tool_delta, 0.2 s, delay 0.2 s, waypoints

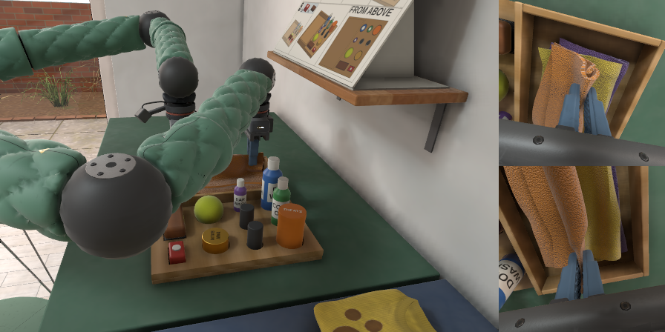R 22 373 801, 0 100 0, -25 0 97, 5. L -148 371 759, 0 100 0, -25 0 97, 8. Base. Camera 460, 2 44 90, 100 -4 0

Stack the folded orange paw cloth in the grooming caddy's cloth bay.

R501520522500500500495 L500520523500500503498 B500500500
